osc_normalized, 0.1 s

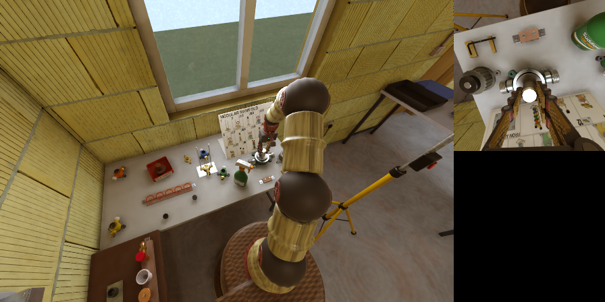R 557 -295 113, 1 -1 -100, 19 98 0, 32. Base. Camera 49 159 945, 57 -23 -79, -38 -93 0

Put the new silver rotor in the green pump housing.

[-0.004, -0.003, -0.028, 0.000, 0.000, 0.000, 1.00, 0.000, 0.000, 0.000]
